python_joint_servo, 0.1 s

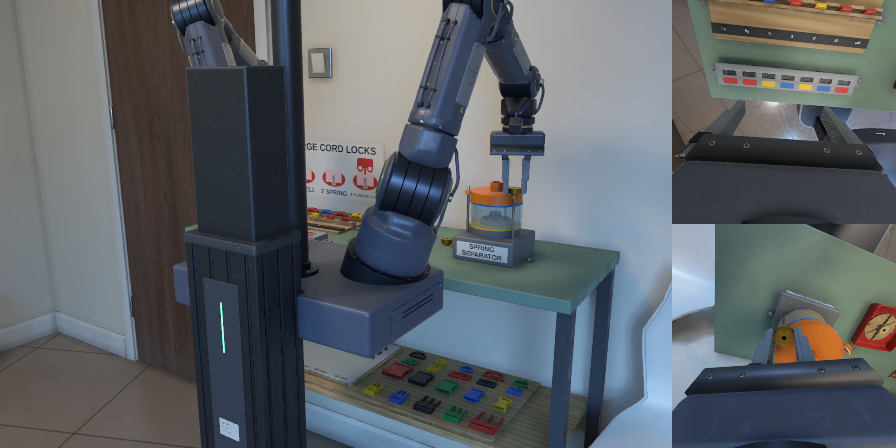R joints -28 18 -32 104 -12 60 161, 425 -249 172, 0 0 -100, -38 92 0, 27. L joints 11 0 -16 106 -19 66 -20, 332 415 197, 0 0 -100, 0 -100 0, 110. Torso joints 479. Base. Camera -914 -741 442, 78 57 -24, 58 -81 -2
right.servo_j([-0.494, 0.314, -0.562, 1.810, -0.213, 1.054, 2.810])
right.gripper.move(0.027)
left.servo_j([0.191, 0.007, -0.274, 1.841, -0.340, 1.154, -0.348])
left.gripper.move(0.110)
torso.move(0.479)
base.move(0.000, 0.000, 0.000)

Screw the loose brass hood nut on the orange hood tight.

right.servo_j([-0.496, 0.317, -0.564, 1.805, -0.210, 1.057, 2.822])
right.gripper.move(0.042)
